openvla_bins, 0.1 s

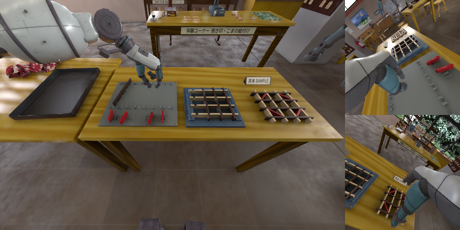R 465 -142 342, 0 61 79, 4 -79 61, 119, tips 21 -14 152, 30 130 154, 6 130 155. L -94 -145 549, 3 60 80, -100 3 1, 4, tips 21 -41 153, 24 -76 155, 8 -54 93. Base. Head 3 52. Camera 423, 0 -61 -79

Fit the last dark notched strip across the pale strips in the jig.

128 128 128 128 128 128 255 128 128 128 128 128 128 128 128 128 109 125 131 129 129 131 8 128 128 128 128 128 128 128 128 128 128 128 128 128 128
